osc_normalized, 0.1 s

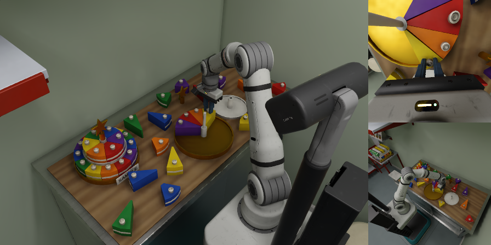R 513 -240 984, -2 1 -100, 100 1 -2, 18. Base. Camera -180 646 1941, 51 -53 -68, -72 -69 0

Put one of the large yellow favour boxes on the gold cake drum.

[0.000, 0.000, 0.000, 0.000, 0.000, 0.000, 0.49, 0.000, 0.000, 0.000]
